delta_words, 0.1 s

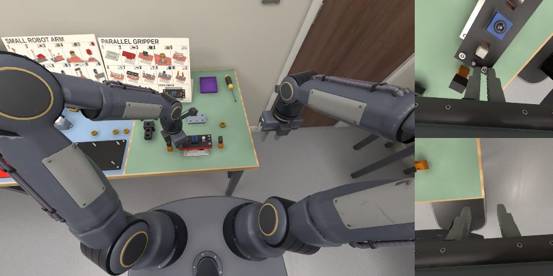R 221 499 313, 0 100 0, 100 0 8, 40. L -118 591 336, 0 100 0, 53 0 -85, 9. Base. Head -4 58. Camera 671, 0 85 53, 100 0 0

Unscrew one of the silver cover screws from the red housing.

R right 0 L right 1 down 1 near 1 ccw 12 close 3
